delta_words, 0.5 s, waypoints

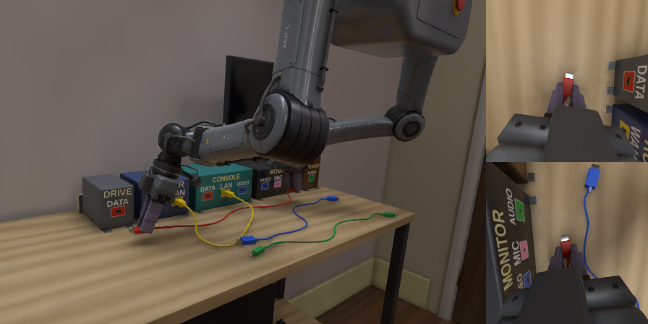R 195 292 1130, 22 94 26, 75 0 -66, 18. L -205 305 746, -29 94 -18, -50 0 86, 18. Base. Camera 347, 1 19 98, 100 -6 0

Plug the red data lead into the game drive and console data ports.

R left 55 up 21 near 43 ccw 22 close 18 L left 12 up 15 away 6 cw 21 close 18 B500500500
